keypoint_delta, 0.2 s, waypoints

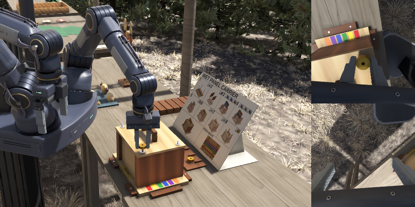R -281 488 960, 0 100 0, 27 0 96, 110. L -30 661 1126, -1 100 0, -99 0 -11, 26. Base. Camera 1629, 1 41 91, 100 -2 0

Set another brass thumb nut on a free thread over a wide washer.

R500500500500500500500500500 L500504500526501502475501497 B500500500
